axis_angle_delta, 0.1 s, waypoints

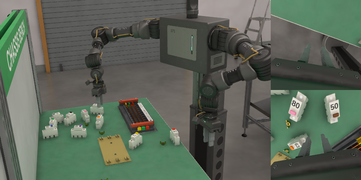R 426 -412 104, -1 0 -100, -84 -54 1, 31. L 351 381 142, 0 0 -100, -30 -95 0, 31. Base. Camera 1395 1198 895, -57 -74 -35, -78 63 -4

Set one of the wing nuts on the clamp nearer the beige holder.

right position: 9.1 1.6 0.0; rotation: 0.01 -0.03 -1.00 11.5
left position: 0.0 0.0 0.0; rotation: 0.05 -0.31 0.95 0.5
base: 0.0 0.0 0.0
